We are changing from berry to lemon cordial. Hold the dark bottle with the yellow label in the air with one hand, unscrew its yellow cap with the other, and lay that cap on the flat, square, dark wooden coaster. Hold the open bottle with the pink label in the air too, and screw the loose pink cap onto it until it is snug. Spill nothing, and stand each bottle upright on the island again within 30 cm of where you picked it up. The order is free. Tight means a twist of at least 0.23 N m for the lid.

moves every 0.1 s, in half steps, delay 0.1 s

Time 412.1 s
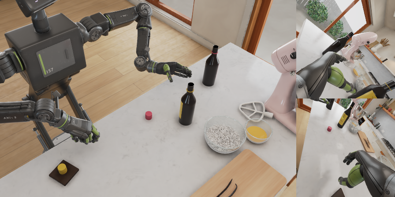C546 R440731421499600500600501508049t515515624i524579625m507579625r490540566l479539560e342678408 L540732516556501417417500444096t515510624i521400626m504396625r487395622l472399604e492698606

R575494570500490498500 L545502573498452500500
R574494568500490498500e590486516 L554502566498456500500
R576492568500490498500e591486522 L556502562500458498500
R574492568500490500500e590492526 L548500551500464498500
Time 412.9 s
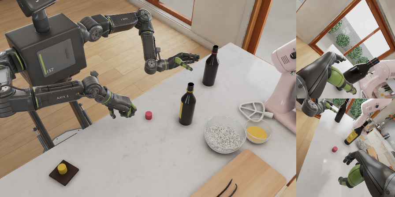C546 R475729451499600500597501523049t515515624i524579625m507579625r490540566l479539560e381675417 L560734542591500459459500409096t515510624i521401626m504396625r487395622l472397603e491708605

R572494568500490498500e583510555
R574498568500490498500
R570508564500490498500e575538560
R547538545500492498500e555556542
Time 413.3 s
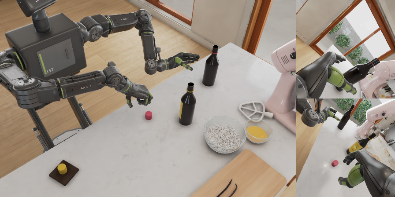C546 R492728467499600500595500531049t515515624i524579625m507579625r490540566l479539560e399677429 L559733543591500460460500409096t515510624i521401626m504396625r487395622l472397603e491709605

R523562524e531564521
R507564507e515556508
R498550500
R496528500
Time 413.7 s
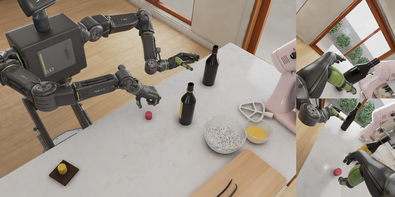C546 R500740473499600500594500534049t515515624i524579625m507579625r490540566l479539560e407689435 L559733542591500459459500409096t515510624i521401626m504396625r487395622l472397603e491709605

hold
hold
hold
hold
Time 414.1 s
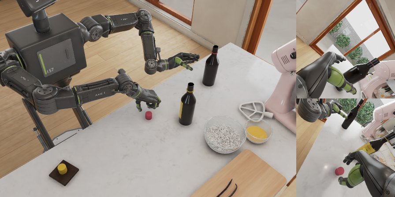C546 R500744473500600500594500534049t515515624i524579625m507579625r490540566l479539560e407691435 L559733542591500459459500409096t515510624i521401626m504396625r487395622l472397603e491709605

hold
R496498498 L496496498
R496498496 L496494498
hold
L498496498
hold
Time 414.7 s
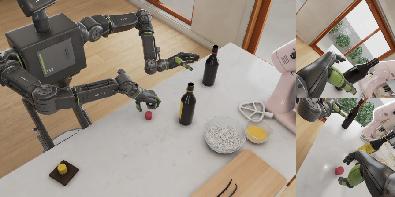C546 R499744473500600500594500534049t515515624i524579625m507579625r490540566l479539560e407691435 L559733542591500459459500409096t515510624i521401626m504396625r487395622l472397603e491709605

hold
R502512500t500504500i500498500m500498500
R508526499t501510499i500495499m500495499r500500498l500500499
R512540499t500505500i500498500m500498500r500499500l500499500e510542515
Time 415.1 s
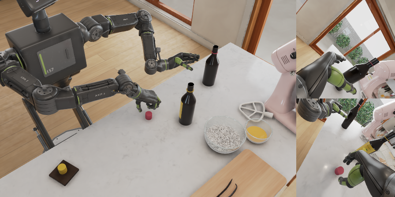C546 R500745473500600500594500534049t515515624i524579625m507579625r490540566l479539560e407692435 L559733542591500459459500409096t515510624i521401626m504396625r487395622l472397603e491709605

R512546497t501514497i499492499m499493498r500500498l500500498e512550517
R504544498t500497500i500500501m500499500r500500501l500500501
R500530500t500495501
R496514500
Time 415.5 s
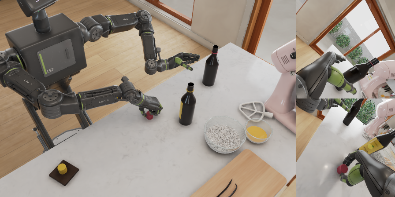C546 R502755472500600500594500534031t516526623i523572625m506573624r490540565l478539558e409701437 L559733542591500459459500409096t515510624i521401626m504396625r487395622l472397603e491709605

Ri500501500m500501501
hold
Rt500506500i500493499m500495500
Rt500506500i500494500
